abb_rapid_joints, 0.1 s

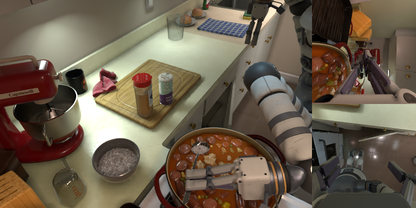R joints 169 28 79 80 -39 -115 59, 310 -139 248, 0 0 -100, 0 -100 0, 120. L joints 157 8 -109 117 -63 101 -16, 276 598 235, 90 38 -22, 20 10 98, 2. Torso joints 397. Camera 194 865 687, 40 -65 -64, -87 -49 -5
T_ROB_R: MoveAbsJ [168.6,27.5,79.5,79.8,-39.1,-115.5,59.3], vmax, fine, tool0;
T_ROB_R: g_MoveTo 119.9;
T_ROB_L: MoveAbsJ [156.8,8.2,-108.9,117.3,-62.8,101.2,-15.9], vmax, fine, tool0;
T_ROB_L: g_MoveTo 2.0;
Set_torso [397.4];

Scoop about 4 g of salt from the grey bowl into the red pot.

T_ROB_R: MoveAbsJ [168.6,27.6,79.5,79.9,-39.2,-115.5,59.3], vmax, fine, tool0;
T_ROB_R: g_MoveTo 120.0;
T_ROB_L: MoveAbsJ [154.5,6.7,-115.7,114.5,-69.5,102.0,-20.1], vmax, fine, tool0;
T_ROB_L: g_MoveTo 0.5;
